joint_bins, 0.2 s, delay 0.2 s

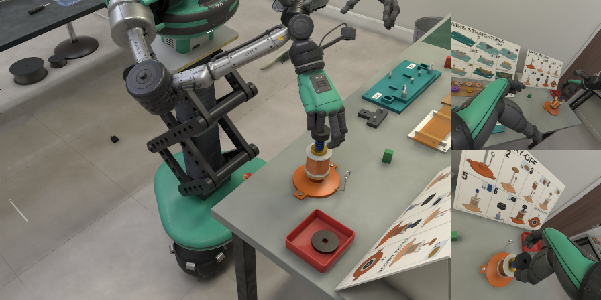R joints 75 32 -57 95 34 -100 69, 605 -156 158, 0 0 -100, 90 -44 0, 56, tips 14 11 124, 24 81 125, 6 81 125, -10 39 64, -22 39 59. L joints 17 30 20 126 77 -79 44, 465 203 246, 6 -87 -49, -100 -5 -4, 96, tips 15 12 123, 21 -106 124, 4 -106 125, -13 -107 122, -28 -104 102. Torso joints 234. Camera 995 -793 779, -55 49 -67, 71 70 -7

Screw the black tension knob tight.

130 126 129 115 128 134 121 139 129 131 128 128 128 128 128 128 128 128 128 129 128 128 128 128 128 128 129 128 128 129 255 128 128 128 128 128 128 128 128 128 128 128 128 128 128 128 128
